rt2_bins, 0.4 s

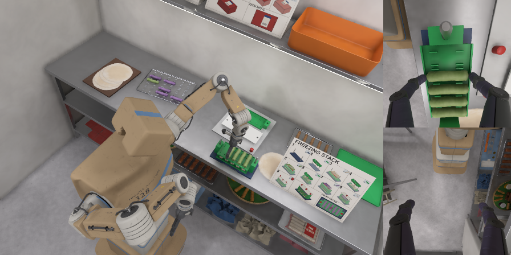R 283 -33 241, 0 0 -100, 0 100 0, 126, tips 0 -74 146, 0 74 147. L 276 515 75, 0 0 -100, 0 100 0, 85, tips 0 52 146, 0 -50 147. Base. Camera 463 -447 1414, -27 57 -78, 84 53 9

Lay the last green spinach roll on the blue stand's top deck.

0 128 128 128 128 128 128 0 128 128 128 128 128 128 128 128 151 128 128 128 44 128 131 128 128 125 128 128 128 128
